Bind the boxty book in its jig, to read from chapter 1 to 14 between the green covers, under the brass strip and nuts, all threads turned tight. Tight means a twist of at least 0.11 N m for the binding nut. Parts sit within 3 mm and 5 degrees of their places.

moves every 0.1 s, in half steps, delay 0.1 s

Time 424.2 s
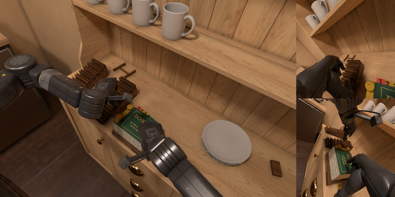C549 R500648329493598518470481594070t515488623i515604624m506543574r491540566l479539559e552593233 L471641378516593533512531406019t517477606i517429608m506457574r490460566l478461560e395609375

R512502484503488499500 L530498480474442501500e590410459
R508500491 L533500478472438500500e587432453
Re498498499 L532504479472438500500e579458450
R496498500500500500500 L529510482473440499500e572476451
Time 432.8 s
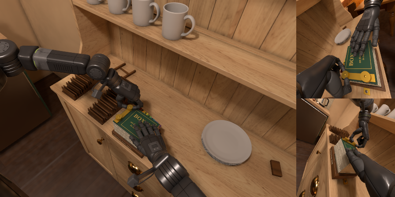C549 R502664328491596526465473590031t556604574i527645595m504655600r482645597l460623585e552602230 L485652369500600500403499525010t517471607i518437608m506455562r489457556l478458551e385601377

Rm501482517r500497504 L501500498500596500500
Rm502481517r500496505 L499500497500592500500
Ri500498503 L499500497500576500500
R498520496m502481517 L499500497499548502500t500497498i501504498
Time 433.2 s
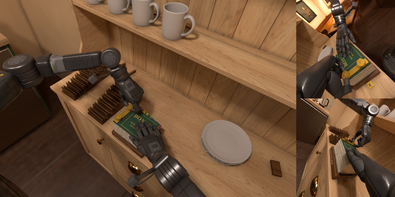C549 R502664329491596526465472590030t556604574i527644596m504654601r482645598l460623585e552602230 L485652369501600500435500576010t518471607i518437608m506455562r489457556l478458551e397610374

R498520496i500498503r500497504 L499500497499524502500t499500500i500500501
Rm501481517r500497503 Lt500501500i500499500
Rr500498502 L498500499502500501500t500502500i500498500
L497500501502484501500t500503500i500497499
